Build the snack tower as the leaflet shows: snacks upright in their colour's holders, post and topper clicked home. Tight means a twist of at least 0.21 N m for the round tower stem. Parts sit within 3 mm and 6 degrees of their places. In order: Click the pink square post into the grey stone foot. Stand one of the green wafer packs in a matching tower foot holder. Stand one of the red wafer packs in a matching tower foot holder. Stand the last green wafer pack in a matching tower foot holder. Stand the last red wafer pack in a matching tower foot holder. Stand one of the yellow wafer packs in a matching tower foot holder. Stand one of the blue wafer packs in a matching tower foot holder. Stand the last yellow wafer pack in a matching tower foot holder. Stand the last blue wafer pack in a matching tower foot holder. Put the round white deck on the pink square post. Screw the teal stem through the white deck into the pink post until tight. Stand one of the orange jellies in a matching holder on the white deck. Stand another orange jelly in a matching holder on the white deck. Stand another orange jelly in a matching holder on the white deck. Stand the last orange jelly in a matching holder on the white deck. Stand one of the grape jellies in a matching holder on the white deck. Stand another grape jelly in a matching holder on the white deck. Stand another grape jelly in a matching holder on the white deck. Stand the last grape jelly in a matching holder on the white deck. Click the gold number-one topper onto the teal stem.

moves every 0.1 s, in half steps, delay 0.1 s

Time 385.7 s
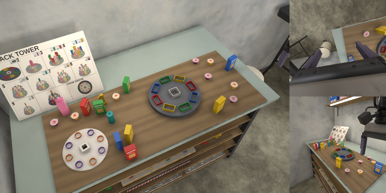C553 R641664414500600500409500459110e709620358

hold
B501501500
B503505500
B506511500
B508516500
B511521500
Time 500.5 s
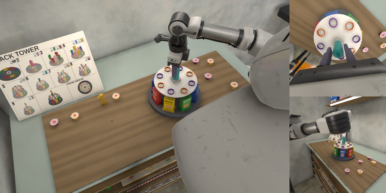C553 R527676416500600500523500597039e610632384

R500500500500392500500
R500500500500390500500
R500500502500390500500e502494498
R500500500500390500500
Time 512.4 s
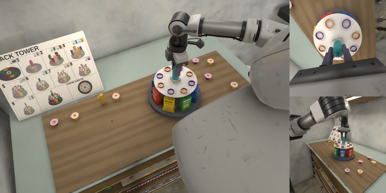C553 R528677416500600500519500402029e610615379

R498500500500532500500
R498500500500510500500
hold
hold
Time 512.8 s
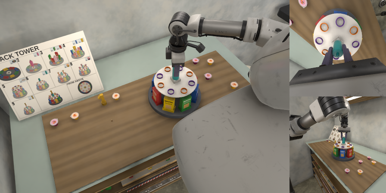C553 R528677416500600500497500400029e609614378

R500500500500500500510
hold
hold
hold
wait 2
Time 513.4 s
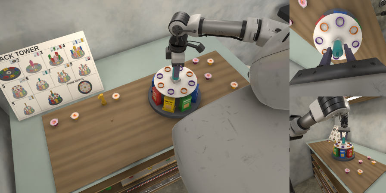C553 R528677416500600500497500400039e609614378

R500500500500486500500
R500500500500464500500
R500500500500438500500e504528512
R500500500500412500500
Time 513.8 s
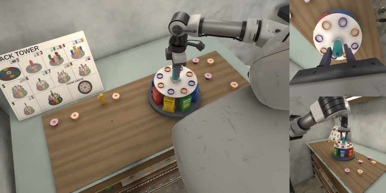C553 R528677416500600500516500401039e610615379

R500500500500396500500
R500500500500392500500
R500500500500392500500
R500500500500390500500
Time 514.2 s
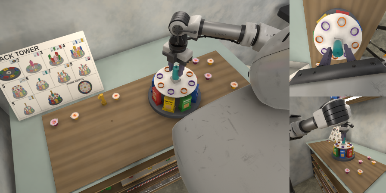C553 R528676416500600499580500441039e610623381

R500500500500390500500
R500500500500392500500
R500500500500392500500
R500500500500390500500e500506502
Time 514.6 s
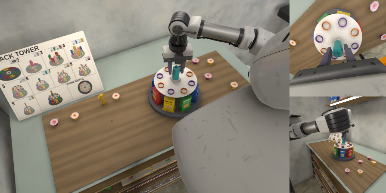C553 R528676416500600500598500519039e610630384

R500500500500390500500
R500500500500390500500e500508502
R500500500500392502500e501490496
R500500500500392502500
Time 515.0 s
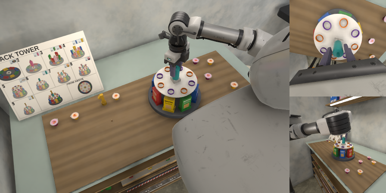C553 R528676416500600500552500585039e610632385

R500500500500390500500
R500500500500390500500e502496498
R500500500500392500500e501488496
R500498500500392500500
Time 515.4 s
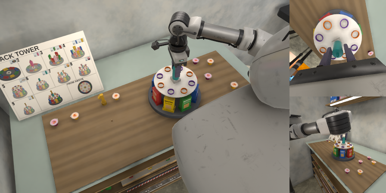C553 R528676416500600500473500596039e610632384

R498500500500390500500e500498500
R500502502500390500500e503490496
R502500500500390500500
R500500500500392500500e498498500
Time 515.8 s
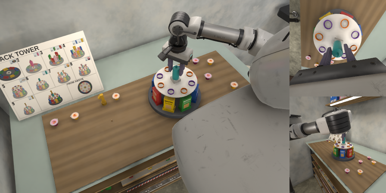C553 R528676416500600500411500545039e610631384

R498500500500392500500e500490498
R500498500500390500500
R500500500500402500500e500508502
R500502500500426500500e503484494
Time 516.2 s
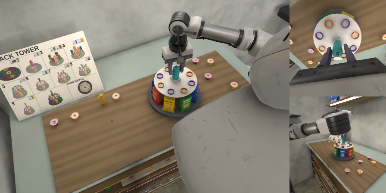C553 R527676416500600500406500466039e610632384

R500500500500454500500
R500498500500480500500
R500500500500494500500
hold
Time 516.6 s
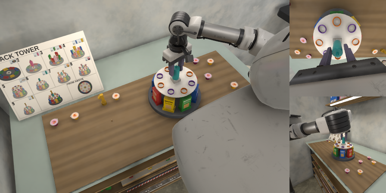C553 R527676416500600500420500440039e611631384

R500500500500500500485
hold
hold
hold
hold
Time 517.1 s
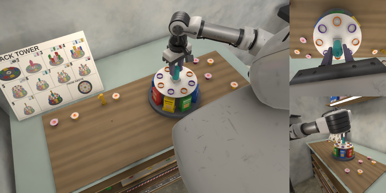C553 R528676416500600500420500440029e611631384

hold
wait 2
R500500498500524500490
R500500498500552500500
R500500498500580500500
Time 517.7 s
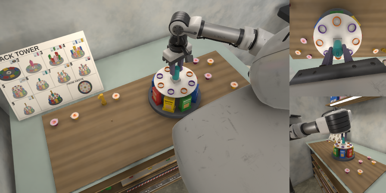C553 R528676416500600500416500446029e611630384

R500500498500600500500
R500500498500610500500e496460488
R498500498500612500500
R498500498500612500500
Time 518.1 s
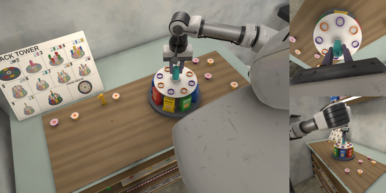C553 R528676416500600500401500512029e611624382

R498500498500612500500e497480494
R498500498500610500500e500496498
R498500498500610500500e498494498
R498500498500612500500e500502502
